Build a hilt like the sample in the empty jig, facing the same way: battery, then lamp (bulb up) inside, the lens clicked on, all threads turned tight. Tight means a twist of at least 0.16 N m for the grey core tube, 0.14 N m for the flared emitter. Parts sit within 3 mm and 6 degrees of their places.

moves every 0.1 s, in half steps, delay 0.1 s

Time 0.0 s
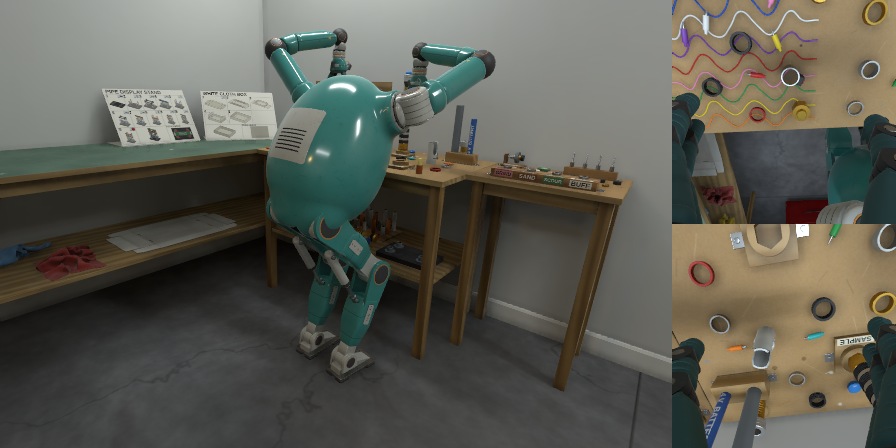C519 R584519677500600501430499571126t500425646i512574647m488574647e624475615 L502503729499600500570501428126t500575645i512426647m488426647e436462701

hold
R500496500 L500496500
R500486500e504510509 L500486500e497504517
R499472498e504508514 L499472498e495498525
R498460501502500499500e501494512 L499460498502500499500e495486522
R500448500e497484509 L499450498e498474516
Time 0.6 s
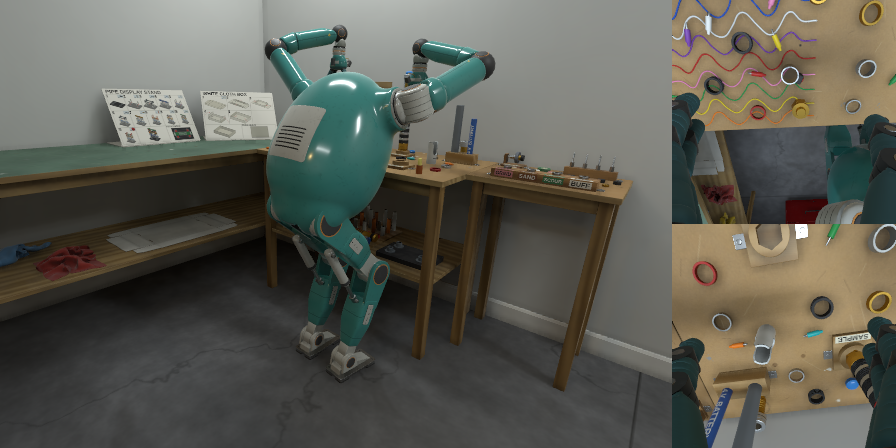C519 R584515677500600501430499571126t500425646i512574647m488574647e625476617 L502498729499600500570501428126t500575645i512426647m488426647e435462704

R499442498e494476509 L499444498e501464509
R499448498e493470504 L497450499e499460503
R500456500e493468500 L498456501e497458499
R499458498e492466498 L500456500501500497500e496456498
R497456499502500499500e491464497 L499454498e496452493
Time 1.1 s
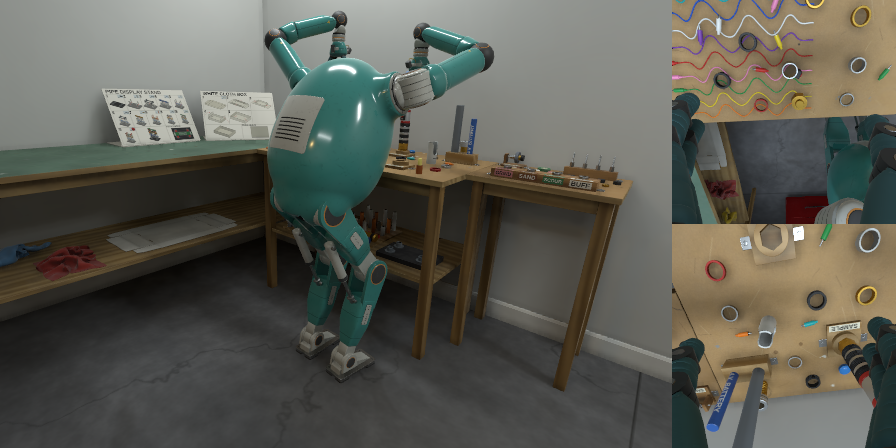C519 R583501676500600502430499571126t500425646i512574647m488574647e623469618 L502485729500600501570501428126t500575645i512426647m488426647e435453706

R497458499e491464497 L499458498e496448491
R499458498e488462496 L499458498e496444486
R500456500e486460493 L497458499e496440483
R500456500e483460492 L497456499e497436481
R499454498e482460491 L499454498502500499500e498430475
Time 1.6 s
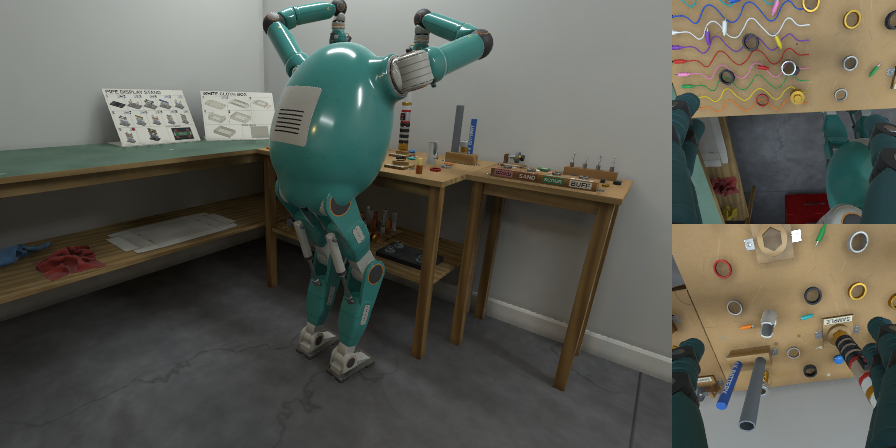C519 R583488676501600503430499571126t500425646i512574647m488574647e620459617 L501473728501600501570500428126t500575645i512426647m488426647e434438703

R499458498e478462488 L499458498e500428471
R500464500e475466488 L500462500e503426469
R501472502e471470485 L501468504500500500500e511424466
R504484502498500501500e470480487 L503480505498500501500e517430467
R505500504497500502500e481502496 L506496506498500504500
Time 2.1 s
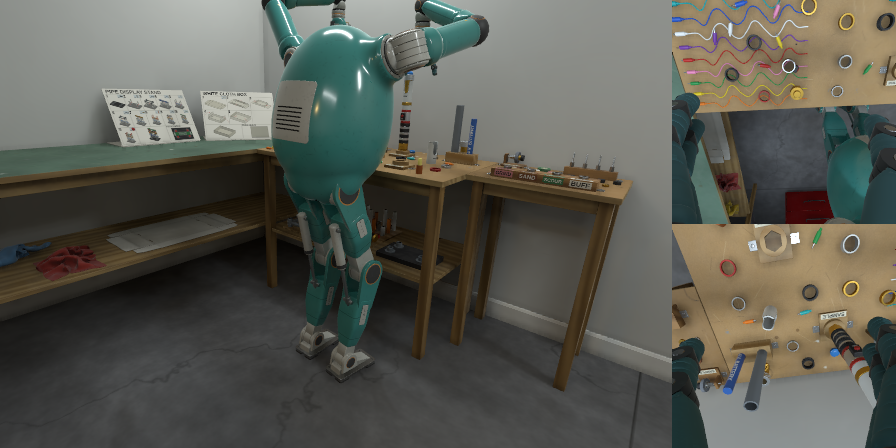C519 R583478676501600502430499571126t500425646i512574647m488574647e614449614 L502462728501600501570500428126t500575645i512426647m488426647e435419695

R505510504e493514504 L506508506
L502510506498498501500
hold
hold
hold
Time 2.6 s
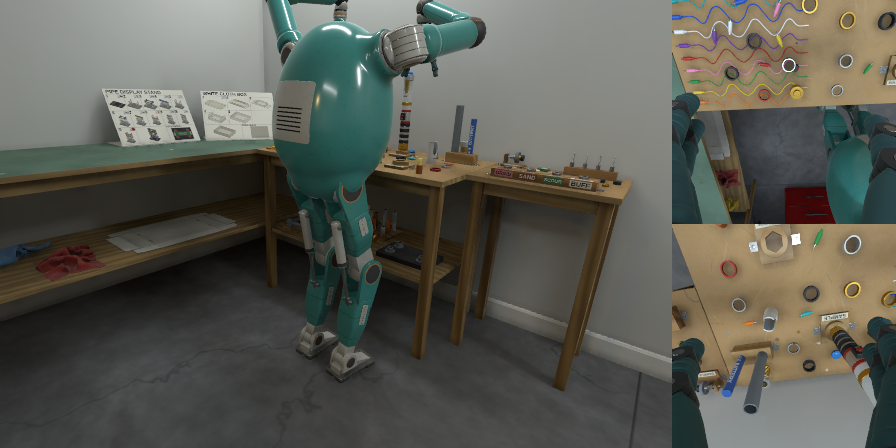C519 R584480677500600501430499571126t500425646i512574647m488574647e612450613 L503463729499600500570500428126t500575645i512426647m488426647e438413692

E491508
E469529
E441554
E423570
E427566
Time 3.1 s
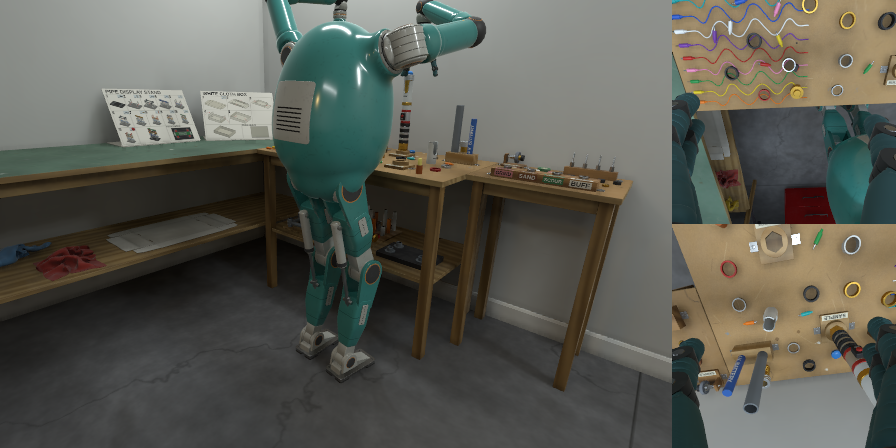C519 R584479677500600501430499571126t500425646i512574647m488574647e612450613 L502463729499600500570500429126t500575645i512426647m488426647e438413692

E451545
hold
hold
hold
hold
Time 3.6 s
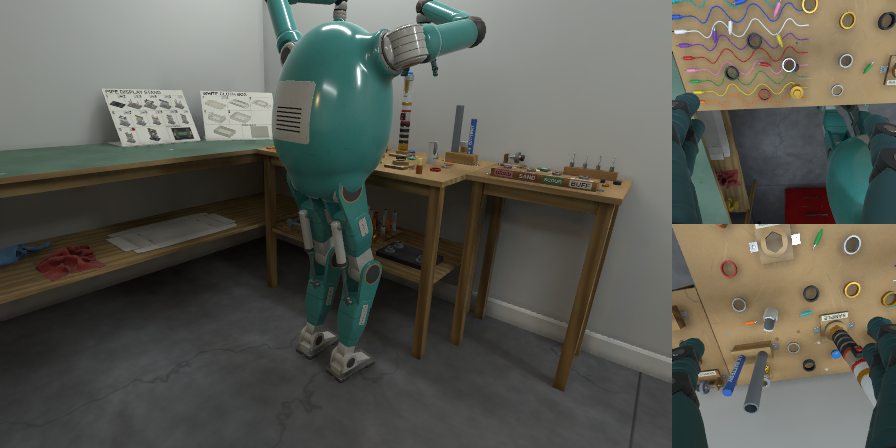C519 R584479677500600501430499571126t500425646i512574647m488574647e612450613 L502463729499600500570500429126t500575645i512426647m488426647e438413692

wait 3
L497500500
L490500503500496500500
L480502508501490498500
L470506511501486498500
L465510512500482497500
L461516514500478497500
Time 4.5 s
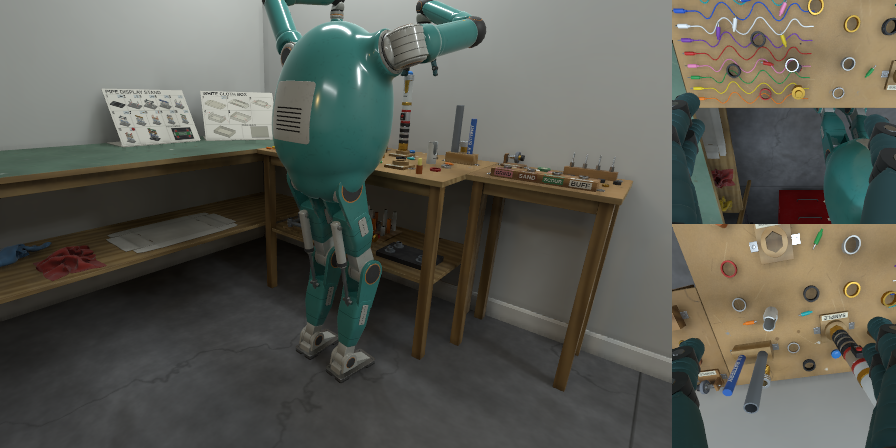C519 R584479677500600501430499571126t500425646i512574647m488574647e612450613 L499464730500600500574500433126t500575645i512426647m488426647e434415693

L458522514500476497500
L459530512498474496500
L466538510497474498500e461544514
L473544507494474498500
L482548504494476498500e472552522
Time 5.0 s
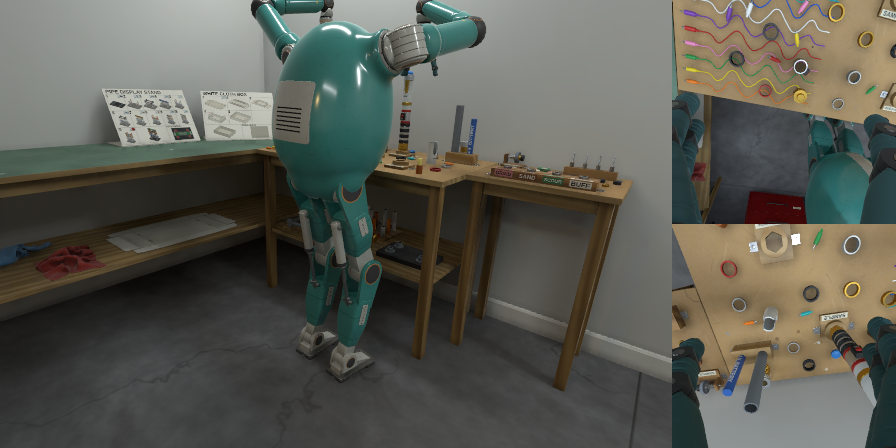C519 R584479677500600501430499571126t500425646i512574647m488574647e612450613 L488470734504600499587497451126t500575645i512426647m488426647e423426696

L494552501494480498500e479560529
L507556497496482499500e490560535
L519556494496486502500e500558537
L528550488498488503500e508556540
L536550484498492503500e520550541
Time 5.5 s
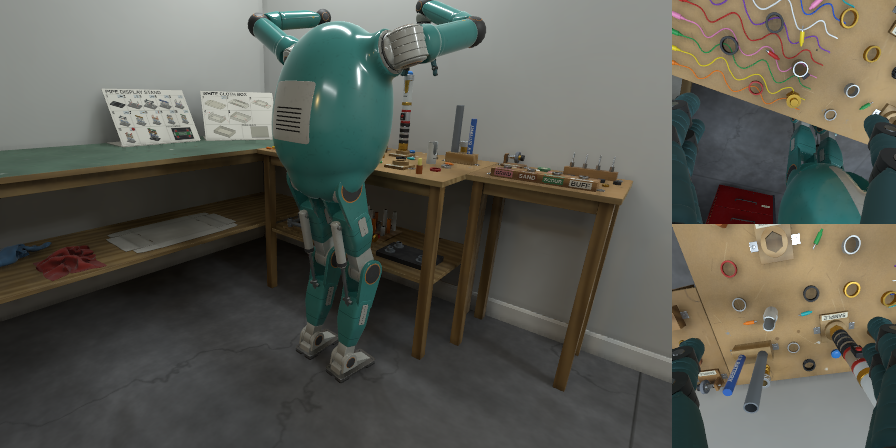C519 R584479677500600501430499571126t500425646i512574647m488574647e612450613 L487484734505600496595494469126t500575645i512426647m488426647e419440704

L542538483500496503500e523542536
L546532481502498504500e530536537
L546528481502498504500e534530535
L543522482503498502500e533522526
L537518482505500504500e532516523
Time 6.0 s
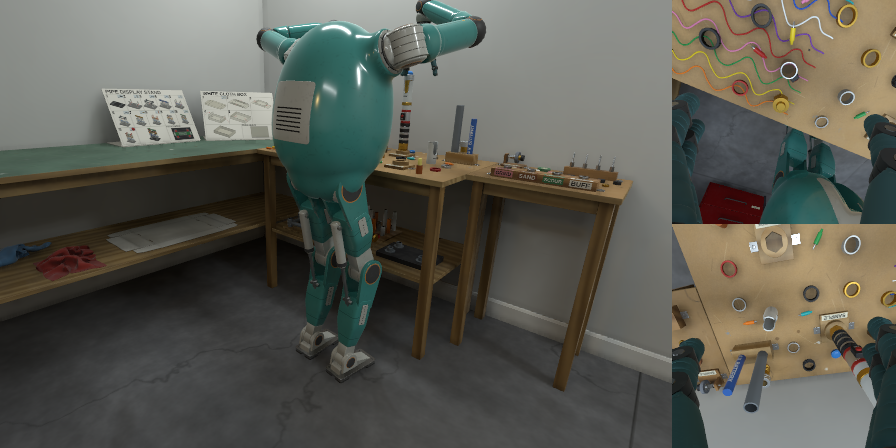C519 R584479677500600501430499571126t500425646i512574647m488574647e612450613 L498495729502600496596497473126t500575645i512426647m488426647e426452714

L531512485505502504500e529508518
L524506488504502501500e523502512
L517506490503500500500e514502508
hold
hold
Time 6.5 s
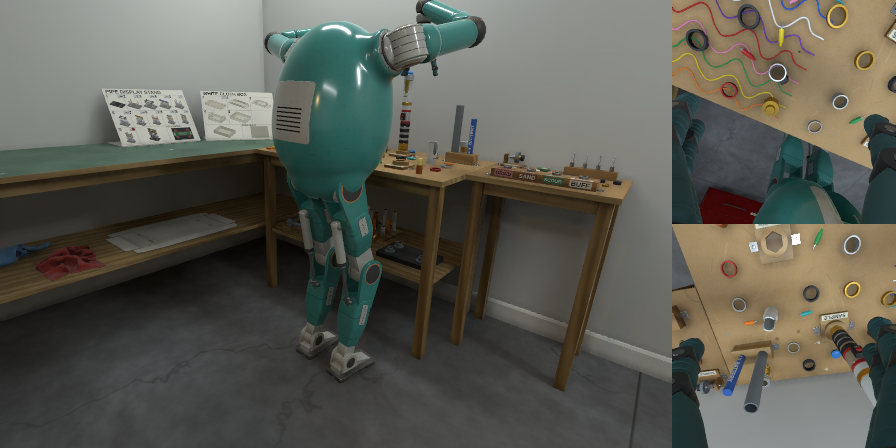C519 R584479677500600501430499571126t500425646i512574647m488574647e612450613 L505498726500600500596500473126t500575645i512426647m488426647e433454719

L500498500
hold
hold
R504484505e494478498
R510462510500504500500e485454497
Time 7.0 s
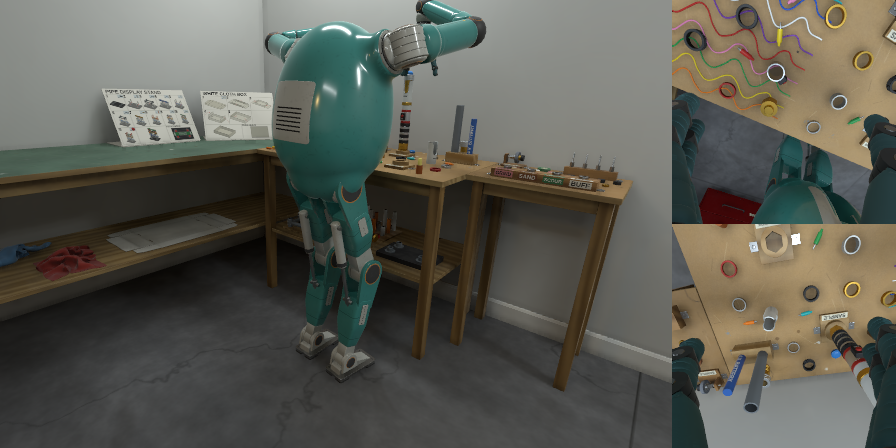C519 R584479677500600501430499571126t500425646i512574647m488574647e612450614 L506498725500600500596500473126t500575645i512426647m488426647e433454719

R517436514500508500500e474426496
R522422518497512500500e461412496
R522416521500514500500e452412502
R520418520500512500500e443422504
R517434514501508498500e449440505
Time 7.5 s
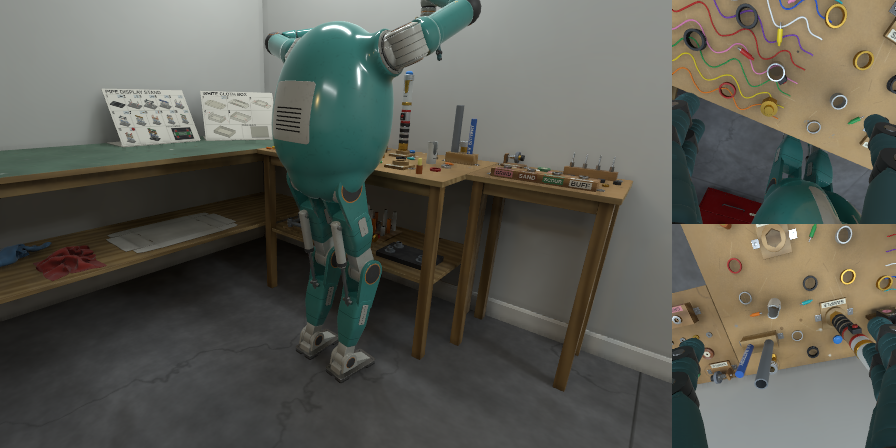C519 R588463681500600500436500577126t500425646i512574647m488574647e604432613 L506498726500600500596500473126t500575645i512426647m488426647e433454719

R512454511501504498500e461462506
R508480506e482484504
hold
hold
hold
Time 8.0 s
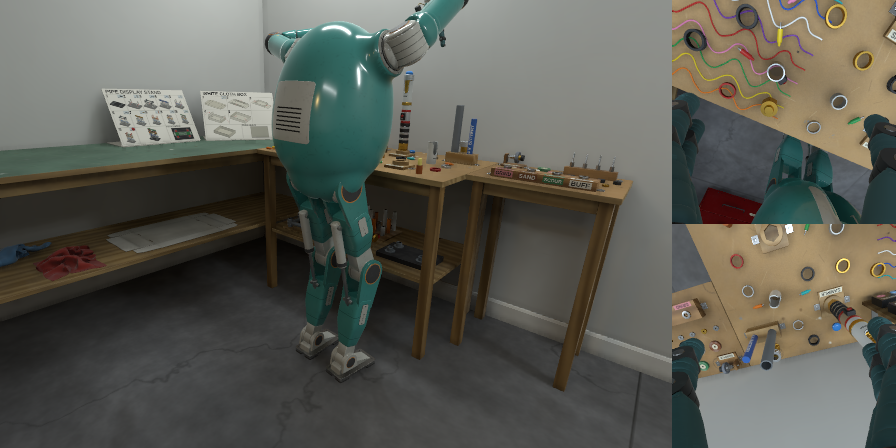C519 R591453683500600500439500579126t500425646i512574647m488574647e595423614 L506498726500600500596500473126t500575645i512426647m488426647e433454719

hold
B500500507
B501501518
B502501532
B503501544
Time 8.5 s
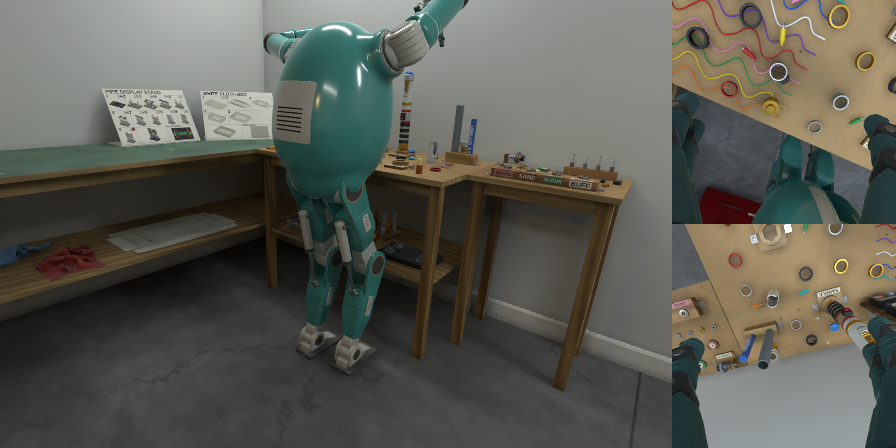C519 R589452685500600500437500578126t500425646i512574647m488574647e595423616 L503498726500600500597500475126t500575645i512426647m488426647e430454717

B503501555
B503502563
B503502571
B504503575
B504503578
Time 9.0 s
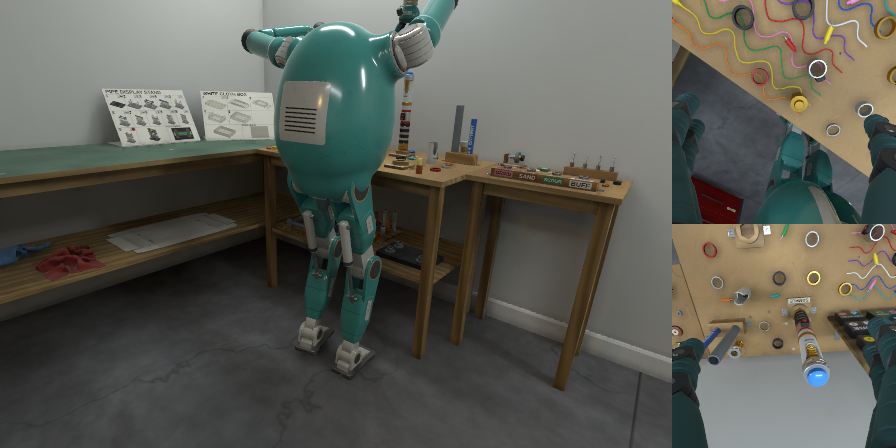C519 R570452702500600500422500563126t500425646i512574647m488574647e590423636 L477498724501600500600499496126t500575645i512426647m488426647e408454701

B504502577
B504502573
B504502568
B503502562
R498500501 B503502552
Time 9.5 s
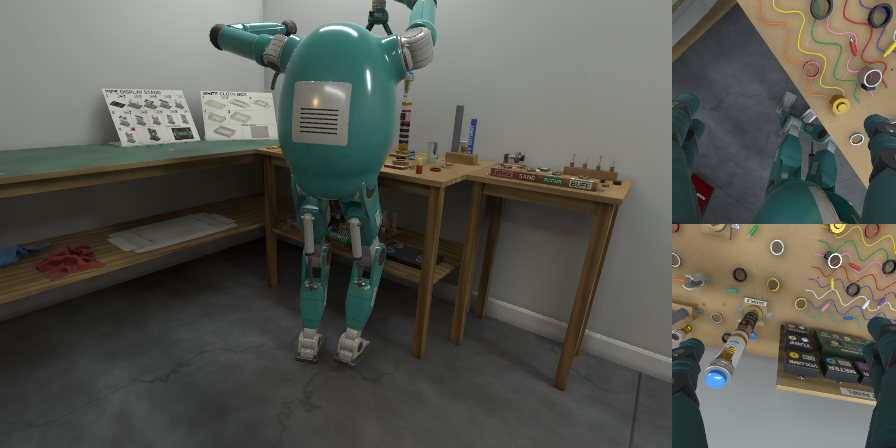C519 R540452719500600500408500539126t500425646i512574647m488574647e577423661 L445498714501600500597499523126t500575645i512426647m488426647e385454673

B502501541
B501501528
B501500515
hold
hold
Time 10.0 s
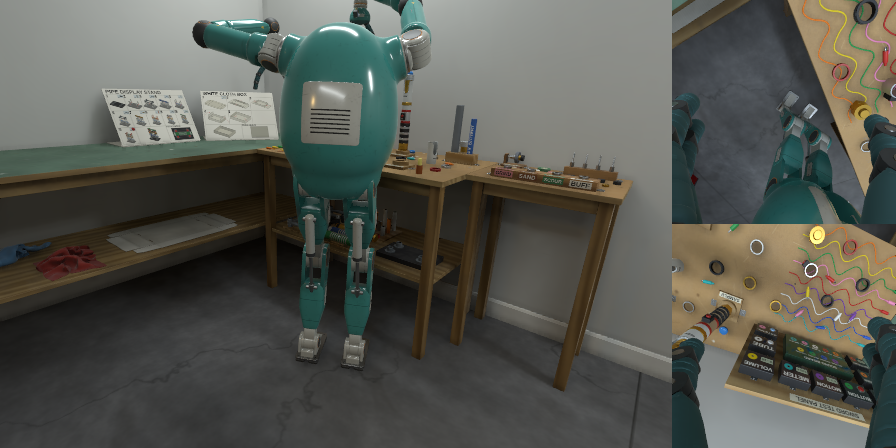C519 R523452724500600500403500526126t500425646i512574647m488574647e568423672 L430498706501600500593499537126t500575645i512426647m488426647e376454657

hold
hold
hold
L518516498t500492500i500509500m500509500
L541534496500502500500t500488500i500512500m500512500
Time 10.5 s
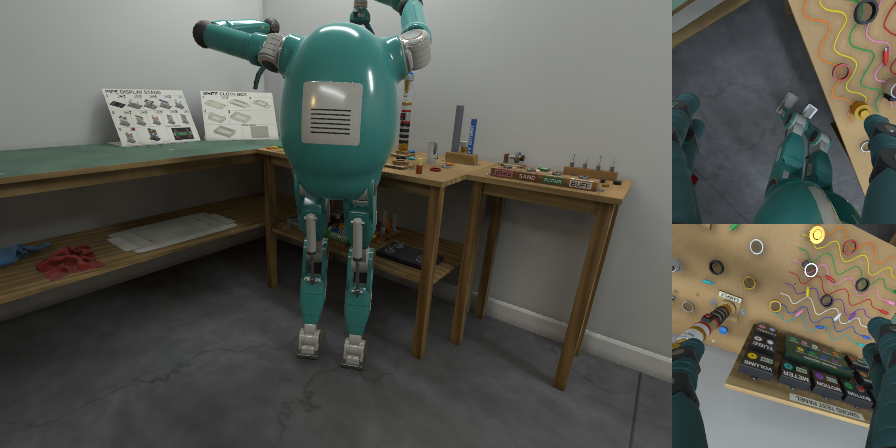C519 R524452724500600500403500526126t500425646i512574647m488574647e569423672 L430498706501600500593499536126t500575645i512426647m488426647e376454657

L563554493500506500500t500489500i500511500m500511500
L579566490500508500500t500491499i500511499m500511499
L585570490500510500500t500493500i500511500m500511500
L587570490500512500500t500494500i500511500m500511500
L587572490500514500500t500494500i500512500m500512500
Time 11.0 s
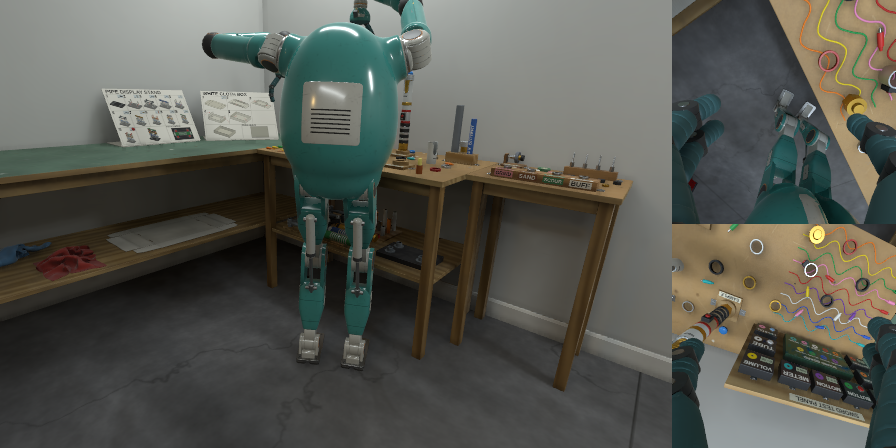C519 R524452724500600500403500526126t500425646i512574647m488574647e569423672 L447512704500600500595500531098t500559646i512444647m488444647e382464670

L585574490500514500500t500493500i500512500m500512500
L585572490502514499500t500492500i500512500m500512500
L586572488502514499500t500492500i500505500m500505500
L586572488500512500500t500491500i500505500m500505500
L583574491500512500500t500491500
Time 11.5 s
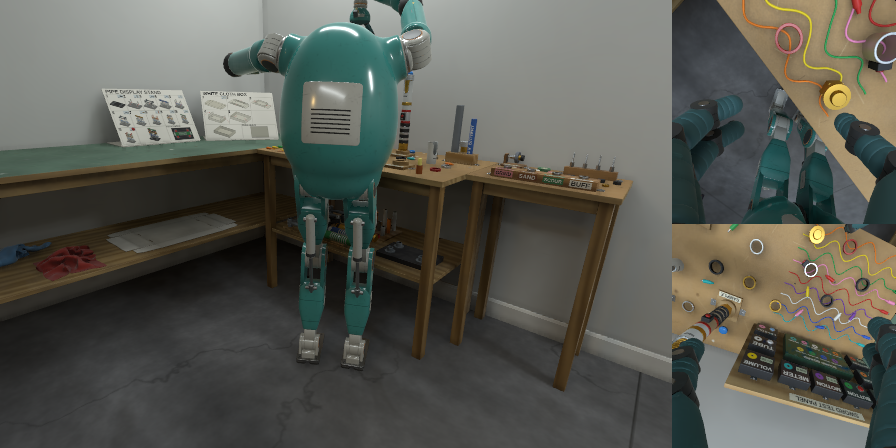C519 R524452724500600500403500526126t500425646i512574647m488574647e569423672 L470532702500600500598500519072t500549646i512460647m488460647e398480685

L579576492502512499500t500496500i500501500m500501500
L570574491502510499500t500493499i500509499m500509499
L550564493t500497500i500501500m500501500
L530550495500502500500t500490499i500507499m500507499
L512526498t500499500i500497500m500497500
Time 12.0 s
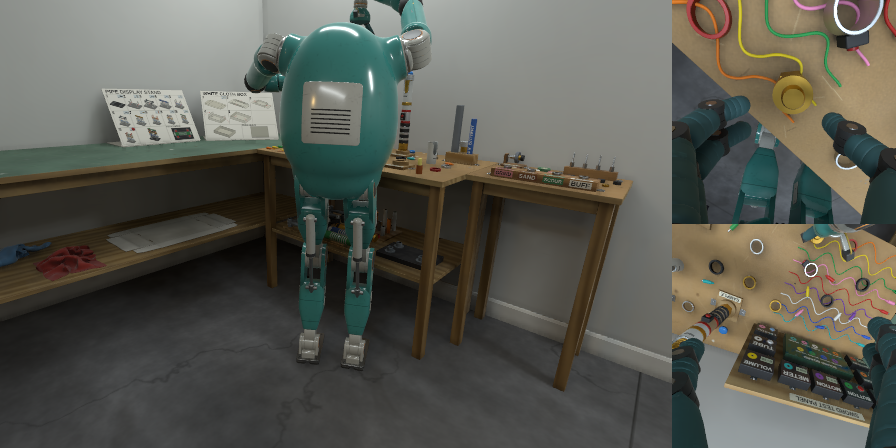C519 R524452724500600500403500526126t500425646i512574647m488574647e569423672 L489551700500600500600500510056t500539645i512466646m488466646e416495692

L504508499
hold
hold
L498518507
L499534511
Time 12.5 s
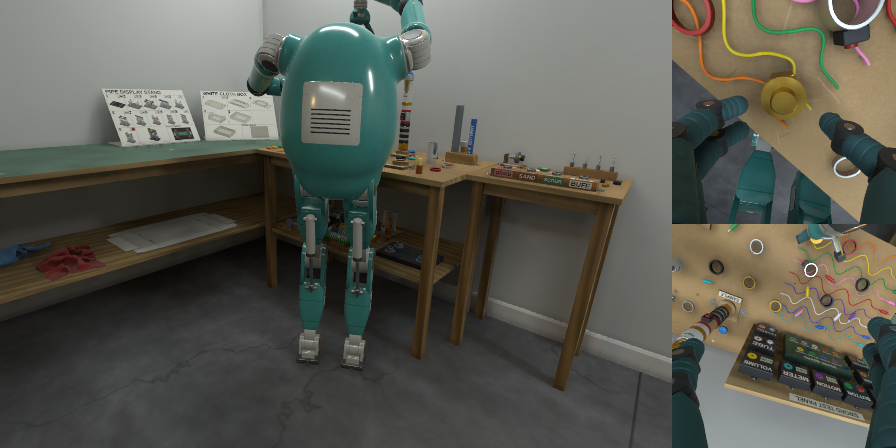C519 R524452724500600500403500526126t500425646i512574647m488574647e569423672 L491555699500600500600500510057t500538645i512464646m488464646e417497692

L500542508
L499538504
L500524500
hold
hold
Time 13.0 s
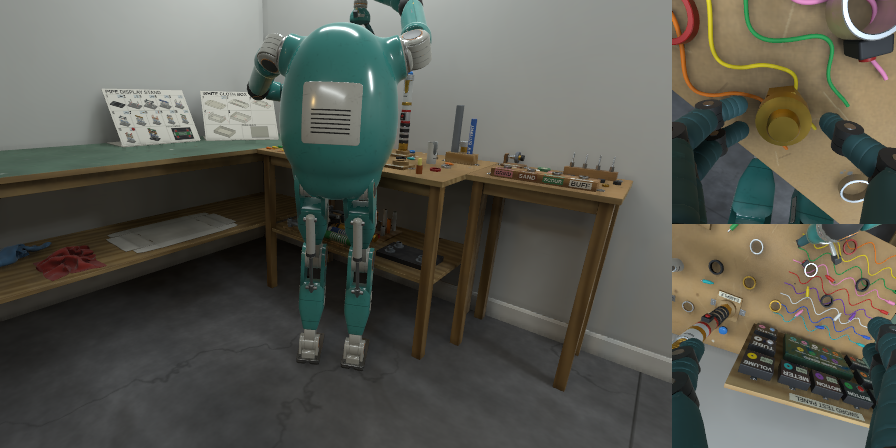C519 R524452724500600500403500526126t500425646i512574647m488574647e569423672 L490563701500600500600500510057t500538645i512463646m488463646e418501691

Lt500496500i500504500m500504500
Lt500489500i500511500m500511500
Lt500496500i500503500m500503500
Lt500498500i500502500m500502500
Lt500495500i500505500m500505500
Lt500495500i500505500m500505500
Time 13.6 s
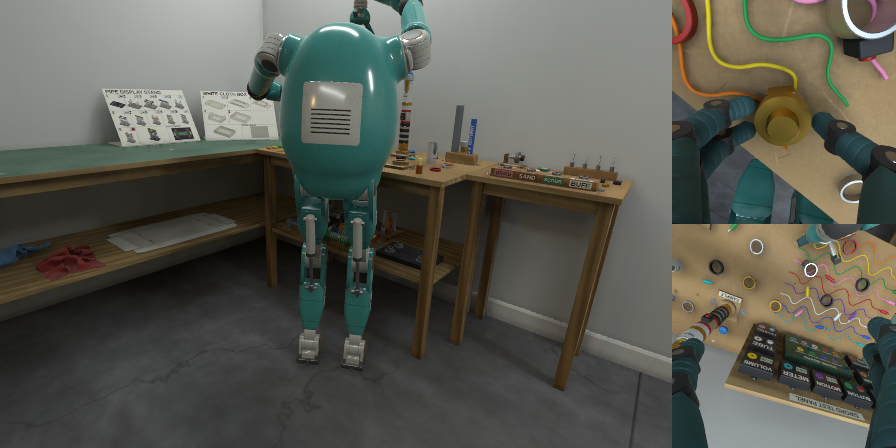C519 R524452724500600500403500526126t500425646i512574647m488574647e569423672 L491563701500600500600500510046t500532645i512469646m488469646e418501691

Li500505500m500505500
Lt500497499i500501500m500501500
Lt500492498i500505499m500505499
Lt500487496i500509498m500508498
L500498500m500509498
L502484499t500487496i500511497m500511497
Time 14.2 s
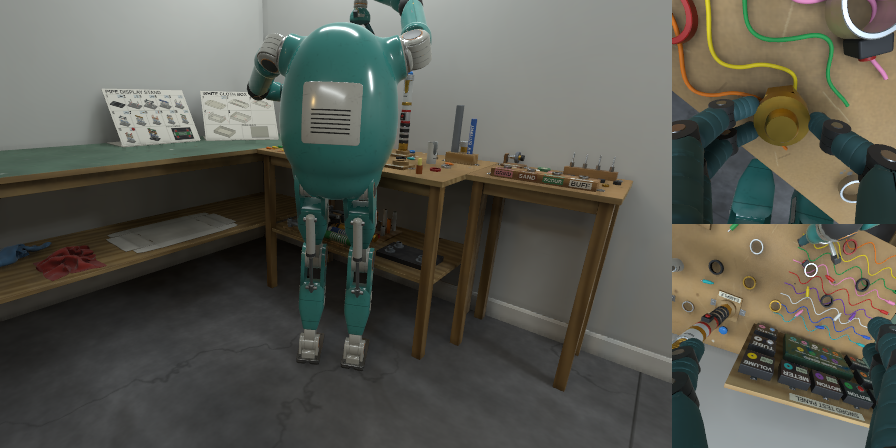C519 R524452724500600500403500526126t500425646i512574647m488574647e569423672 L490563701500600500600500510037t500527645i512473647m488473646e418501691

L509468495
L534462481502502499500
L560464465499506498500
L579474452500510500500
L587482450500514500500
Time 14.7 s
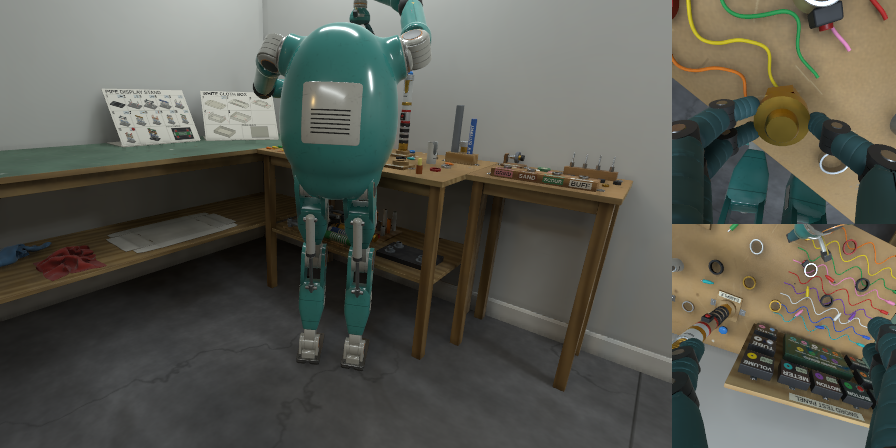C519 R524452724500600500403500526126t500425646i512574647m488574647e569423672 L499556696500600500600500507036t500527645i512473646m488473646e423499694

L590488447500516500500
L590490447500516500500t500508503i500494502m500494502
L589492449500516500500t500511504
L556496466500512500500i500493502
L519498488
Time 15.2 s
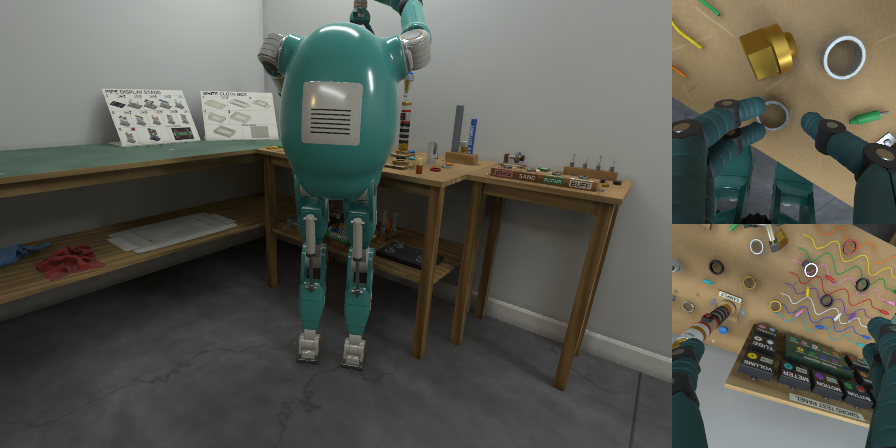C519 R524452724500600500403500526126t500425646i512574647m488574647e569423672 L523553682500600500600500492031t500524645i512476646m488476646e449500697

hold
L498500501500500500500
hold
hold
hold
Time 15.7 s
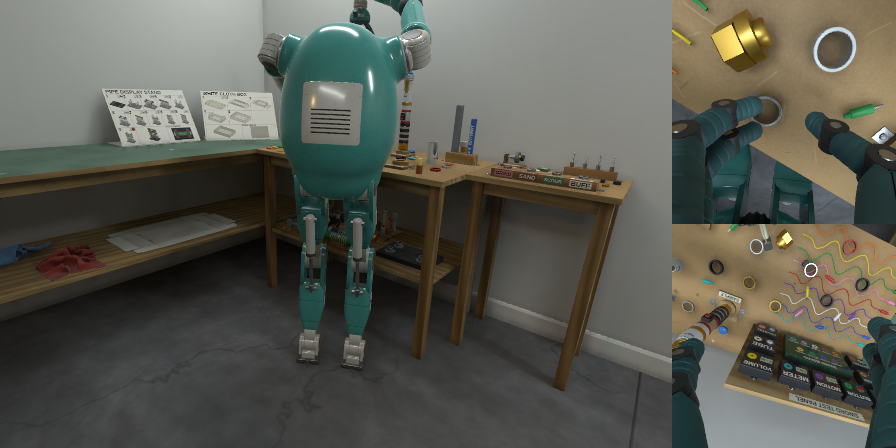C519 R524452724500600500403500526126t500425646i512574647m488574647e569423672 L524553682500600500600500491034t500526645i512475646m488475646e452500697

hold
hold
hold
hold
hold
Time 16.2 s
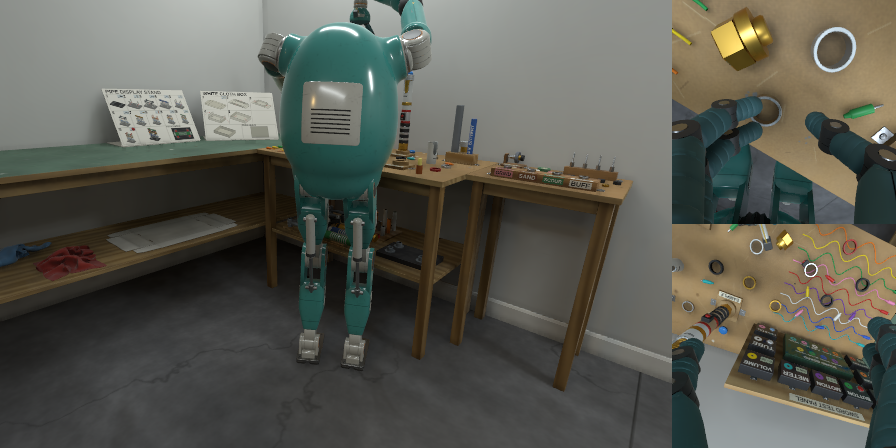C519 R524452724500600500403500526126t500425646i512574647m488574647e569423672 L524553682500600500600500491034t500526645i512475646m488475646e452500697

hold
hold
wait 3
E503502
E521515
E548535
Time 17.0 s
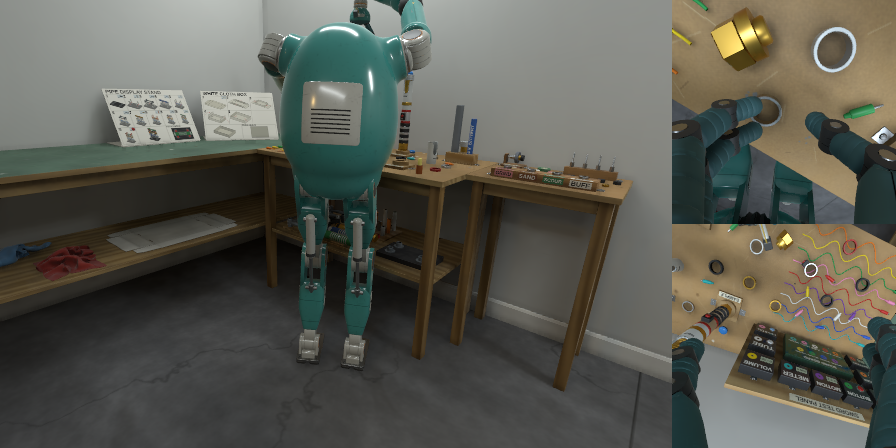C519 R524452724500600500403500526126t500425646i512574647m488574647e569423672 L523553682500600500600500491034t500526645i512475646m488475646e452500697

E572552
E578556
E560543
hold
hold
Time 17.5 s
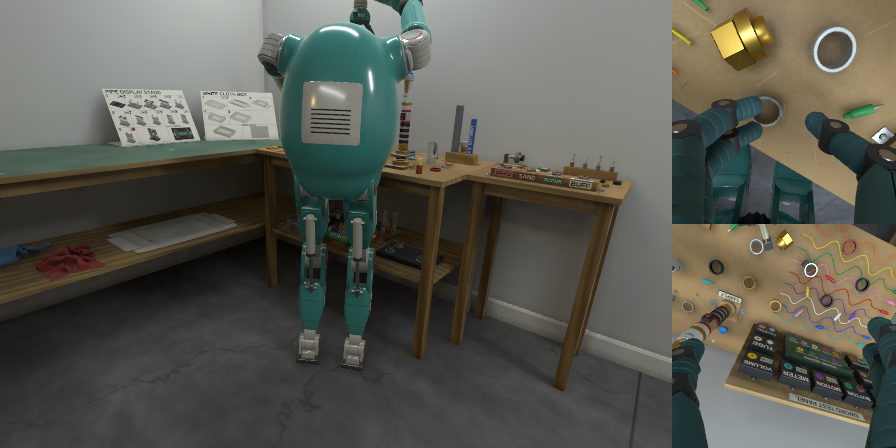C519 R524452724500600500403500526126t500425646i512574647m488574647e569423672 L523553682500600500600500491034t500526645i512475646m488475646e452500697

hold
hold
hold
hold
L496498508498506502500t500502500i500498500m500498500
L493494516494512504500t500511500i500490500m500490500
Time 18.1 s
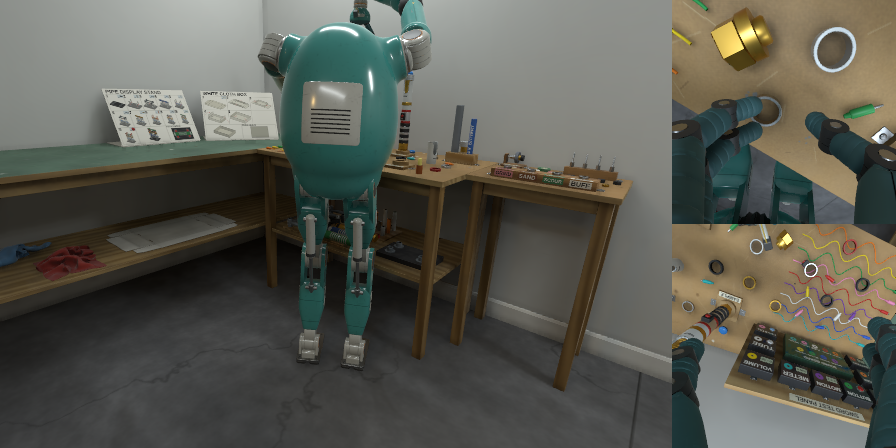C519 R524452724500600500403500526126t500425646i512574647m488574647e569423672 L523553682500600500600500491034t500526645i512475646m488475646e452500697

L491494519490518507500t500514500i500486500m500486500
L493494520487526511500m500489500
L493494518487530513500
L493494516487532515500e522470507
L493496516487532515500e525460510
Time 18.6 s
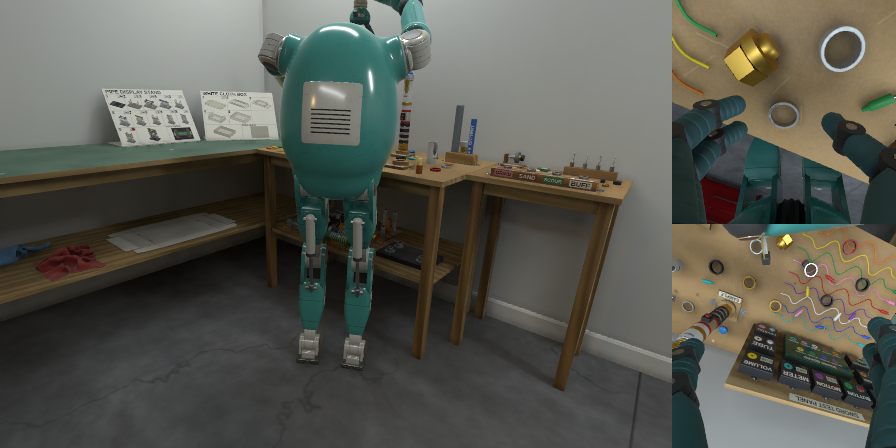C519 R524452724500600500403500526126t500425646i512574647m488574647e569423672 L521551686490599491595507470061t500540646i512462646m488462646e453496698

L493496518489532515500e528462508
L493496516489530515500e532464506
L495494514491530517500e536460504
L495494516491532517500e538456502
L493496516491532517500e538458498
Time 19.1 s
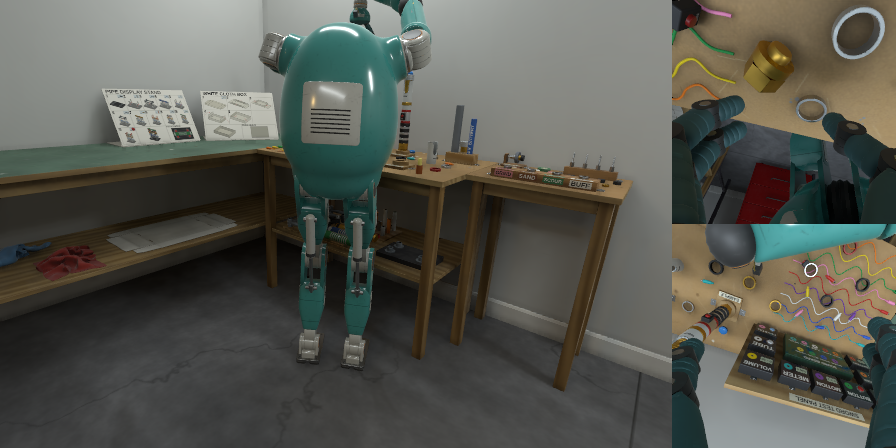C519 R524452724500600500403500526126t500425646i512574647m488574647e569423672 L519550690472595487580516442062t500540645i512461646m488462646e461486700

L493496514493532516500e538460496
L495496514495532516500e540462495
L495500514495532518500e543466493
L495502514497532518500e543472489
L495506512497530518500e539484486
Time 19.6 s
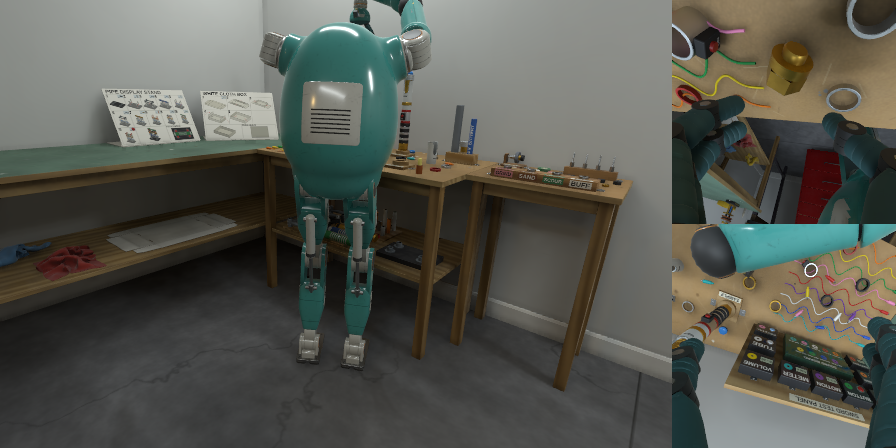C519 R524453724500600500403500526126t500425646i512574647m488574647e569423672 L517549694454589492557522421062t500540645i512461646m488462646e472476699

L495512510497528516500e539490486
L496520506499524512500e533494488
L498518504501516508500e525496490
L500510502e512498495
L500504500500502502500
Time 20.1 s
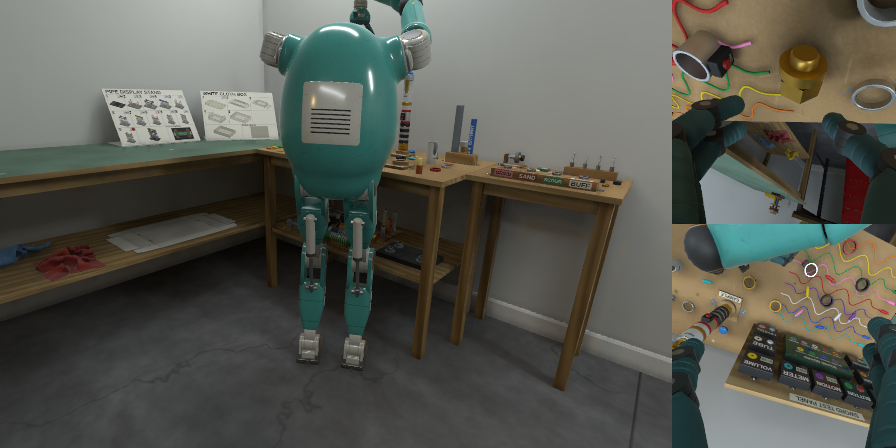C519 R524452724500600500403500526126t500425646i512574647m488574647e569423672 L516553697444583501537526411062t500540645i512461646m488462646e481473696

L500500500
hold
L500502500
L502518500
L504534500
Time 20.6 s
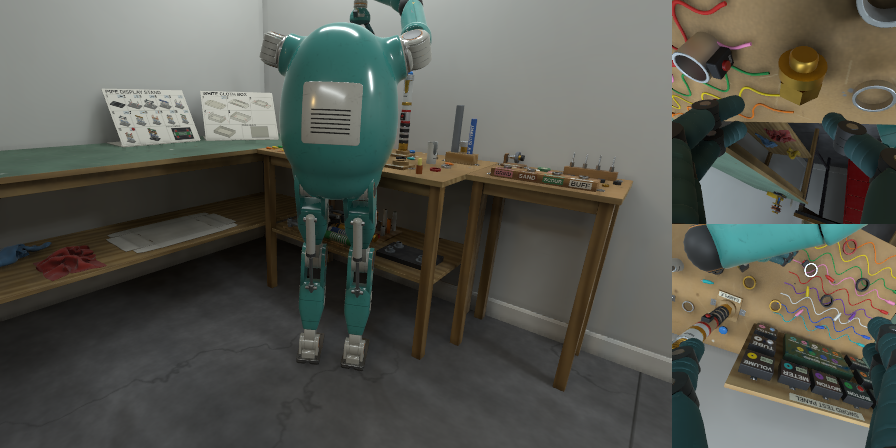C519 R524452724500600500403500526126t500425646i512574647m488574647e569423672 L516553697444583502536526411062t500540645i512461646m488462646e482473695

L504542500
L502544500
L502542500500500498500
L500538500
L500522500
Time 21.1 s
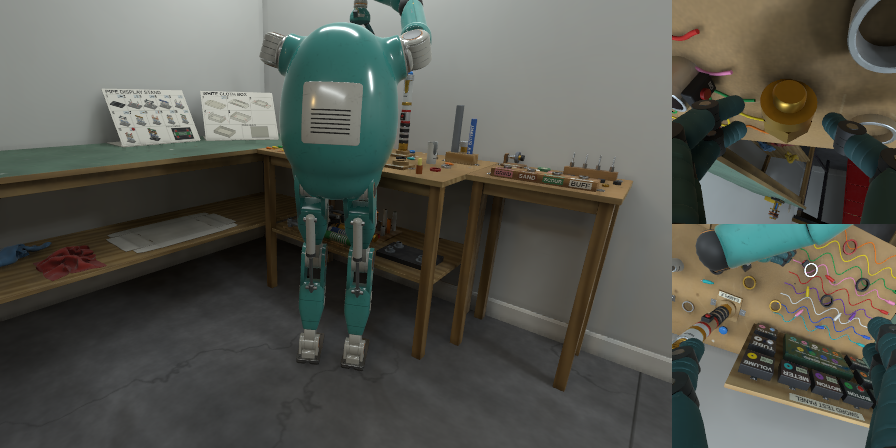C519 R524452724500600500403500526126t500425646i512574647m488574647e569423672 L516564697444583501536526411062t500540645i512461646m488462646e484480694

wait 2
Lt500496500i500504500m500504500
Lt500495500i500505500m500505500
L500500500t500495500m500505500
Lt500495500i500505500m500505500
Lt500495500i500505500m500505500
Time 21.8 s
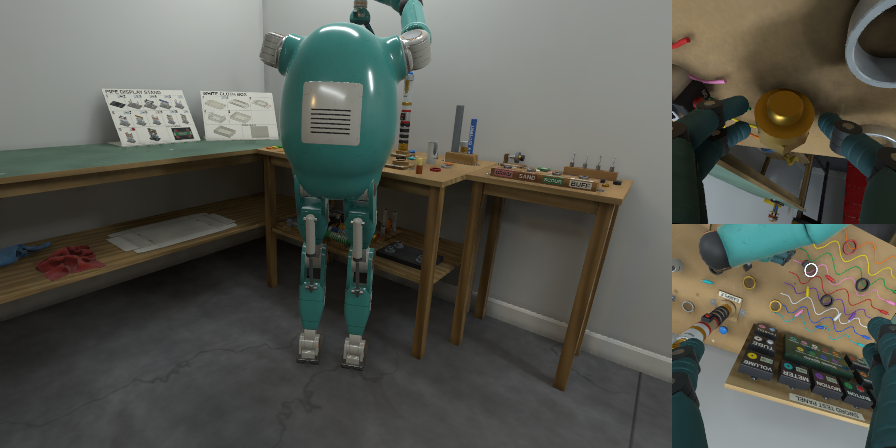C519 R524452724500600500403500526126t500425646i512574647m488574647e569423672 L516566697444583501536526411054t500536646i512465646m488465646e484482693

Lt500495500i500505500m500505500
Lt500495500i500505500m500505500
Lt500495500i500505500m500505500
Lt500498500i500505500m500505500
Lt500501500i500499500m500501500
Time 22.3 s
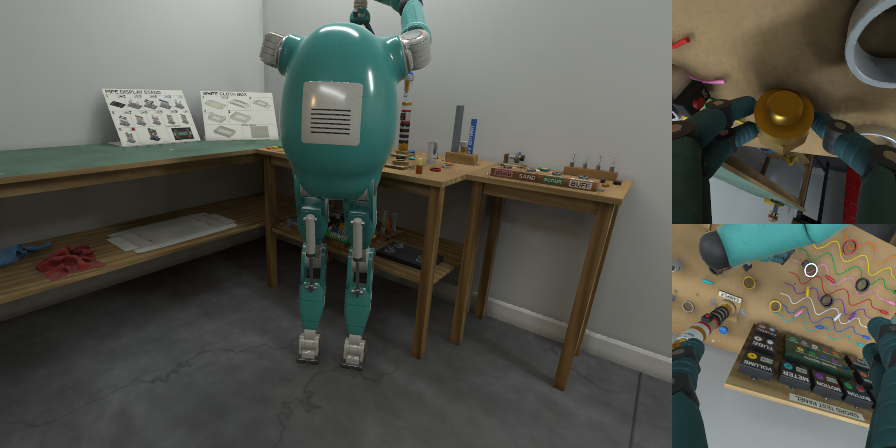C519 R524452724500600500403500526126t500425646i512574647m488574647e569423672 L516566697444583501536526411040t500529646i512471647m488472647e484482693

Lt500492498i500505499m500505499
Lt500484495i500510497m500510497
L500498500t500478493i500515496m500514496
L500484500t500480493i500515496m500514496
L500466500i500515496m500515496
L500454500500500496500
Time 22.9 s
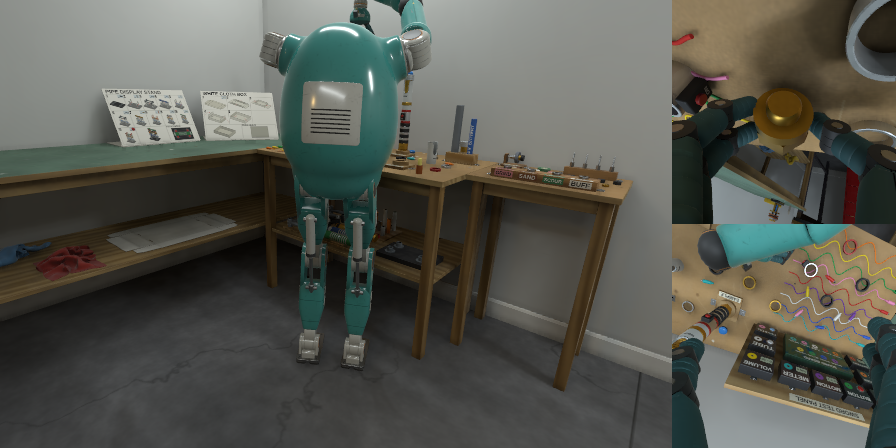C519 R524452724500600500403500526126t500425646i512574647m488574647e569423672 L516564697444583501536526411037t500527645i512472646m488474646e484481693

L498452500503500490500t500481494i500516496
L494454504507498478500
L492458503512498471500
L490462505512498467500
L488468507512498467500
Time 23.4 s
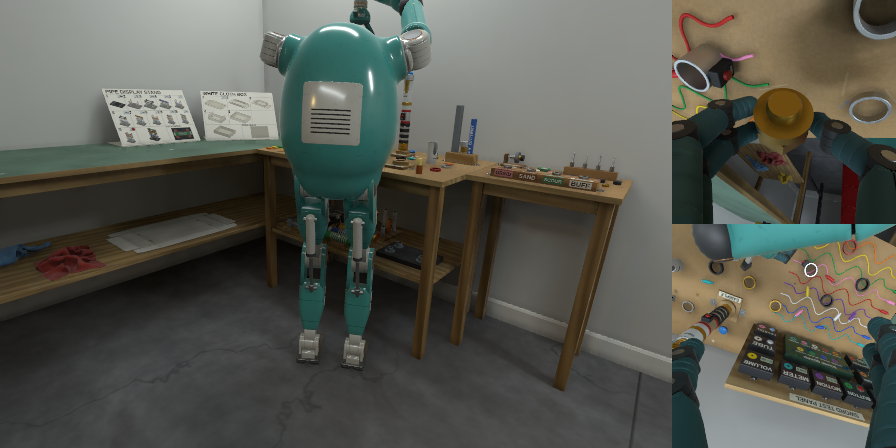C519 R524452724500600500403500526126t500425646i512574647m488574647e569423672 L515552697459591507542525413037t500527645i512473646m488474646e474470699

L481474511512498465500
L477482515512500465500
L473494516510500465500
L471504518510500465500
L471510518512500467500
